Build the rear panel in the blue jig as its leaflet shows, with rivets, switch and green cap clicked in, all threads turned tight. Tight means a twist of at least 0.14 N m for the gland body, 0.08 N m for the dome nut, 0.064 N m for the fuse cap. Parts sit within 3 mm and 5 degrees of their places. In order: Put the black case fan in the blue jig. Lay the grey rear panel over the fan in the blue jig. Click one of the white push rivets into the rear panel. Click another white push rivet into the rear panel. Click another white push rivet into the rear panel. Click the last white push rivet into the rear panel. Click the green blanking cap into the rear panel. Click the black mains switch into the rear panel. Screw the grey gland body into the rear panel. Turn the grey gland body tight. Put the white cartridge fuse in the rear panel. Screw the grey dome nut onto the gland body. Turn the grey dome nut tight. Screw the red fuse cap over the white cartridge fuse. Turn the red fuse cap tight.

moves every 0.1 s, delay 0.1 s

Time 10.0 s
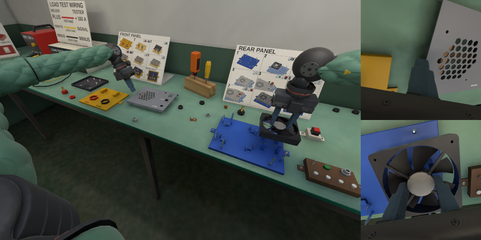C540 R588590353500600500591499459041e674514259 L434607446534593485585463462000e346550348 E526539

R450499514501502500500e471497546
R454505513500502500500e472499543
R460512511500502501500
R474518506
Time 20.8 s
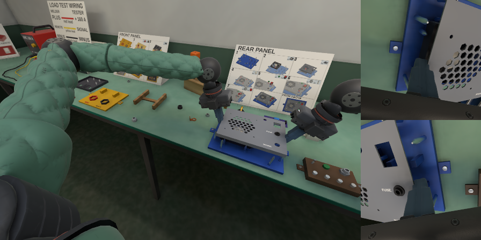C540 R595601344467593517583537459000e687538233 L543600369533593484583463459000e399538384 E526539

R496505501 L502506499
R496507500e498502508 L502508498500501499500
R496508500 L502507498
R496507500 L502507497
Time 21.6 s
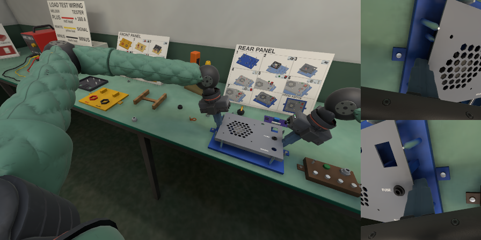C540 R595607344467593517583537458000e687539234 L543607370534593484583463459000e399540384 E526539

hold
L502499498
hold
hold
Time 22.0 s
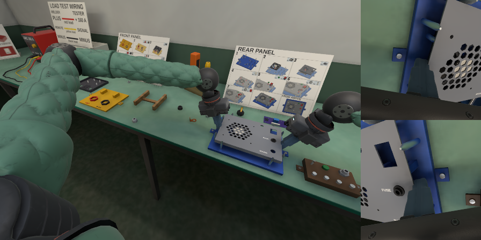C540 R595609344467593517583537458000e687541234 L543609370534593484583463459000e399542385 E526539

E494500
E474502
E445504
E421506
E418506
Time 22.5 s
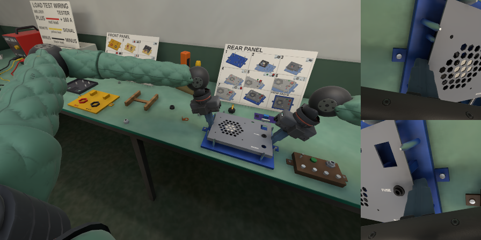C540 R583609352466593513587537466000e686540252 L530609373535593487586463466000e385542375 E521540

E436505
hold
hold
hold
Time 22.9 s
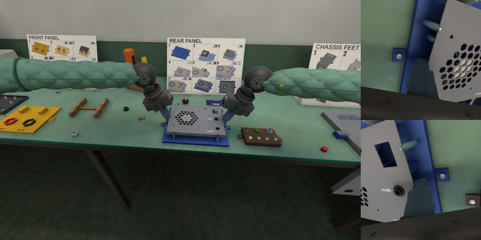C542 R544609371463593503593537493000e671540305 L487608376537593498592463493000e348542335 E504541

hold
hold
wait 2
R500498499 L500499499
R503498499 L497499499
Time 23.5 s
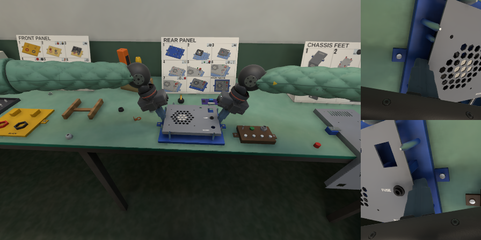C542 R542608372463593502593537495000e670540308 L484608375537593498593463495000e346542333 E503541

R507498498 L493497499
R511495498 L489495499
R513487498 L487488500
R512479498 L487480500
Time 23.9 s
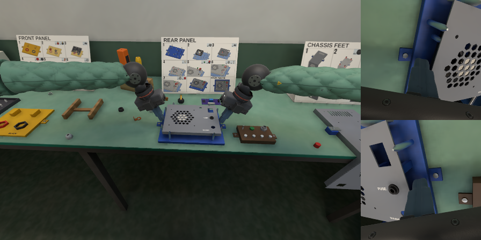C542 R545607372463593502593537495000e672540305 L481607375538593498592462494000e344542330 E503541

R511475494500500497500 L487475500500500501500
R512475489500500493521 L485475501500500502500e495490493
R517477482500500489500e500482495 L477474502500500504500e493487490
R523481476499500485500 L466473503500500506500e489488485
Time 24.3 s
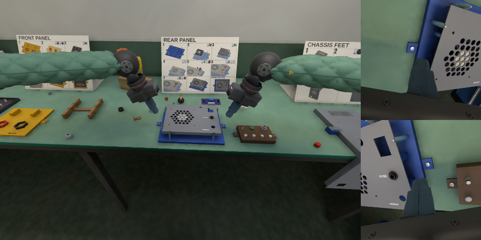C542 R551597369469595502595531495010e674536301 L474597376536593498593464494000e340538326 E503541

R526490473499500483500 L458478504500500507500e486492482
R526502472499500483500 L453485505500500508500e485496481
R523515476499500486500 L450488506500499508500e485499480
R518525481499500490500 L450489506501499509500e486497480
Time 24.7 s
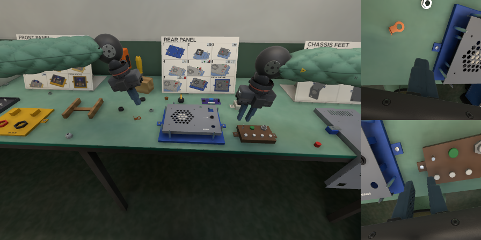C542 R563596357494600501600506494021e676529296 L453588379525597499597475495000e331533314 E503541

R512527487499500494500 L450489506501500509500
R507521493 L450488505500500509500
R502512496 L449488505500500509500
R500503498 L450488505501500509500e491498484
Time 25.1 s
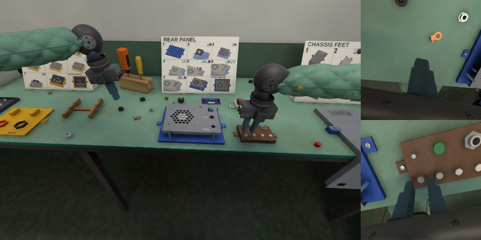C542 R566605353499600500600501494021e677532295 L434584382514599499599486495000e326533307 E503541

R500499499500500499500 L451488505501500509500e492498485
L453489505500500508500e493500487
L464496504500500506500e495501491
L477501502e497503495
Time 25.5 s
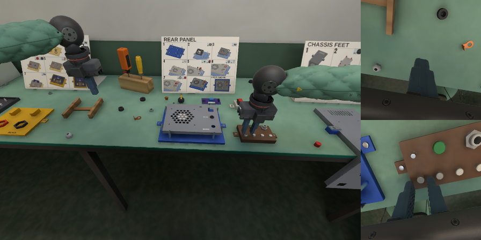C542 R566606353500600500600500494021e677533296 L413580384503600500600497495000e321533298 E503541

L489502500500500502500
hold
hold
hold
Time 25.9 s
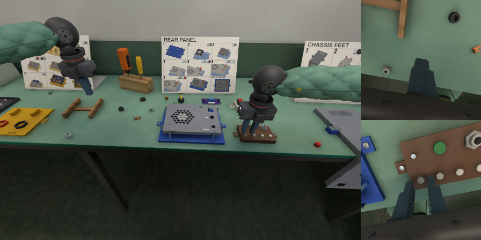C542 R566606353500600500600500494021e677532296 L409581385500600500600500495000e320534295 E503541

hold
R501503499
R501508499
R501509499
R501508499
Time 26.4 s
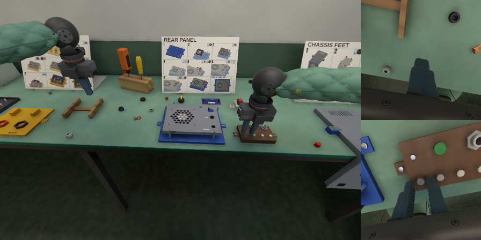C542 R567608353500600500600500494021e677533296 L409581385500600500600500495000e320534295 E503541

hold
hold
R500499499500500500479
R500499499
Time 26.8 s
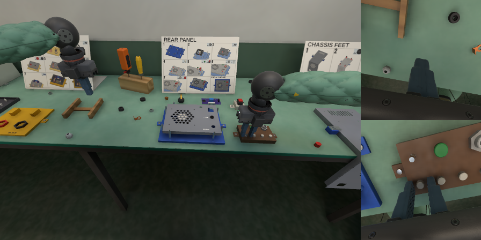C542 R567610353500600500600500494021e677534296 L409581385500600500600500495000e320534295 E503541

hold
hold
hold
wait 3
R501495499
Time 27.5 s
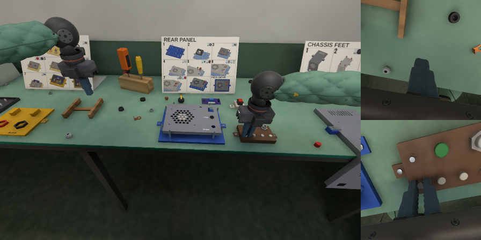C542 R566610353500600500600500494010e677534296 L409581385500600500600500495000e320534295 E503541

R501492499
R500489499
R500486499
R496480501e496491505
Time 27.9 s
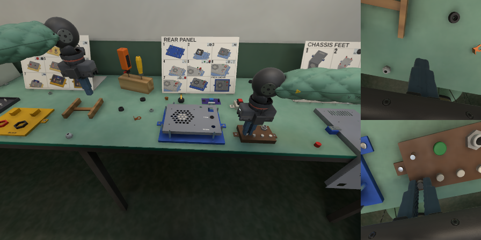C542 R566607353500600500600500494010e677534296 L409581385500600500600500495000e320534295 E503541

R490475504e491486511
R480471509e484483521
R469471514e475482532
R460480518e469484540
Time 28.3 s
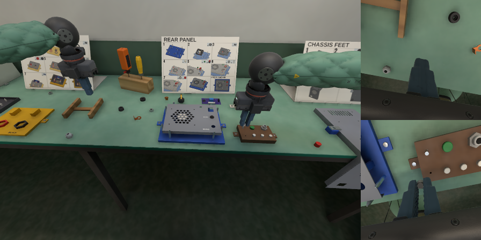C542 R558594357500600500600500494010e671525303 L409581385500600500600500495000e320534295 E503541

R454490520e463488545
R452496521e459492546
R451499522e456494545 L501498499
R452499521e456495541
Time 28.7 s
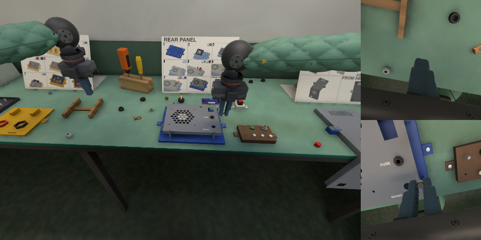C542 R540592365501600500600499494010e659521317 L409581385500600500600500495000e320534295 E503541

R451498521e455497539
R452498522e455498536
R453499522e453501534
R452499521e452502532
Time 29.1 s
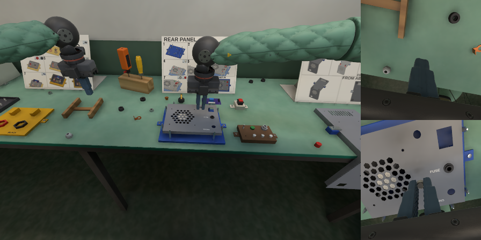C542 R519592375500600500600500494010e640518333 L409581384500600500600500495000e320534295 E503541

R452500521e451503530
R454502521e452505527
R459505518e457508523
R471511513e466511518
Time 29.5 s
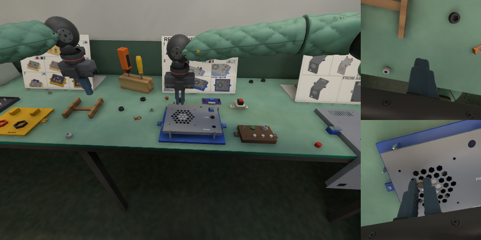C542 R497593386501600499600499494010e616518348 L409581384500600500600500495000e321534295 E503541

R484514507
R494510502
hold
R501499499
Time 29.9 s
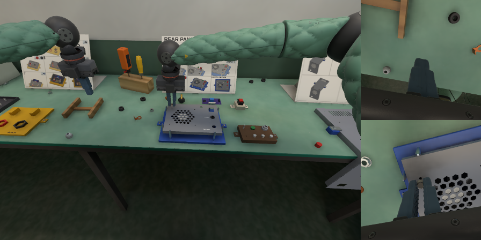C542 R492598388500600500600500494010e611521350 L410581384500600500600500495000e321534295 E503541

hold
hold
R500500499
R500502499
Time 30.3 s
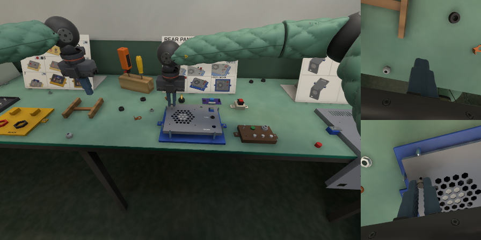C542 R492598388500600500600500494010e611521350 L410581384500600500600500495000e321534295 E503541

R501504499
R501506499
R501504499
hold
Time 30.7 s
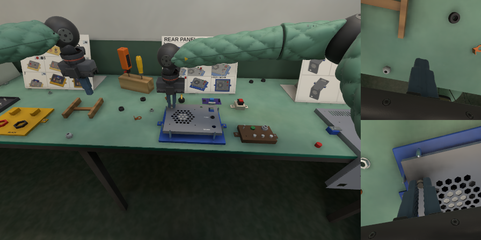C542 R492601388500600500600500494010e611522351 L410581384500600500600500495000e321534295 E503541

hold
R501503499
R501508499
R501510499
R501510499
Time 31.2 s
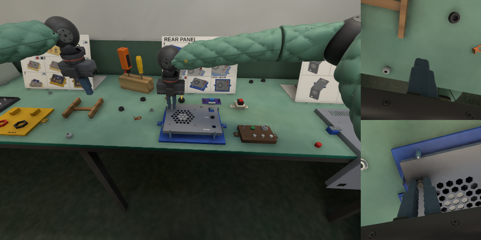C542 R492602388500600500600500494010e611523351 L410581384500600500600500495000e321534295 E503541

R501511499
hold
hold
hold
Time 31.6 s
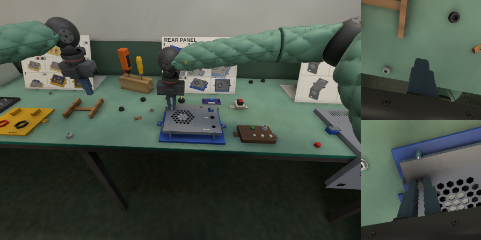C542 R492603389500600500600500494010e610524352 L410581385500600500600500495000e321534296 E503541

R501504499
R501499499500500500510
R501498499500500500509
R501497499
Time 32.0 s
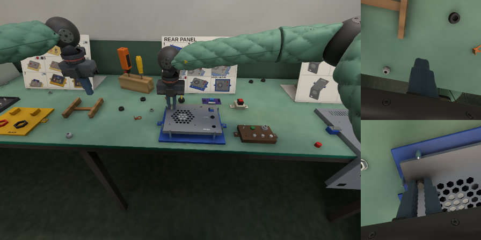C542 R492603388500600500600500494019e611524351 L410581385500600500600500495000e321534295 E503541

hold
R501496498
R501492499
R502485499
